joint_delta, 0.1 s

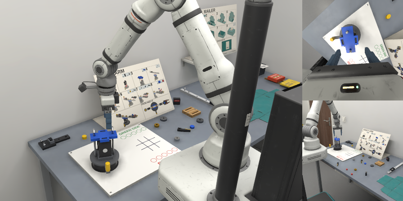R joints -27 27 117 0 36 -40, 473 213 215, 1 0 -100, 93 -38 1, 77. Torso joints 582. Base. Camera -458 673 827, 72 -52 -45, -57 -82 2

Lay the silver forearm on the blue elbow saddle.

R566473523500503479500 B500500500
